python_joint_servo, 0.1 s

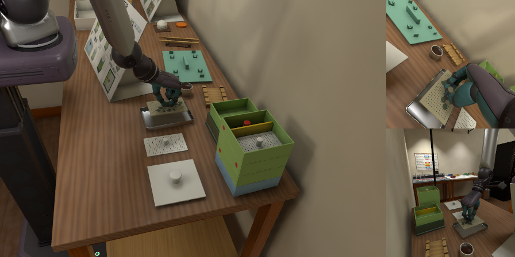R joints 53 46 22 132 -42 -25 -14, 403 -94 64, 3 1 -100, 96 27 3, 4, tips 15 37 124, 24 55 125, 5 57 124, -10 43 56, -22 42 51. Torso joints 844. Base. Camera 247 -830 625, 24 70 -67, 96 -27 6
arm.servo_j([0.921, 0.799, 0.383, 2.303, -0.727, -0.428, -0.240])
arm.gripper.move(0.004)
arm.move_thumb(0.015, 0.037, 0.124)
arm.move_index(0.024, 0.055, 0.125)
arm.move_middle(0.005, 0.057, 0.124)
arm.move_ring(-0.010, 0.043, 0.056)
arm.move_little(-0.022, 0.042, 0.051)
torso.move(0.844)
base.move(0.000, 0.000, 0.000)

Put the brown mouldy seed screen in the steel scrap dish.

arm.servo_j([0.914, 0.805, 0.373, 2.306, -0.721, -0.436, -0.249])
arm.gripper.move(0.000)
arm.move_thumb(0.016, 0.046, 0.121)
arm.move_index(0.022, 0.050, 0.123)
arm.move_middle(0.006, 0.054, 0.123)
arm.move_ring(-0.011, 0.043, 0.056)
arm.move_little(-0.021, 0.041, 0.051)
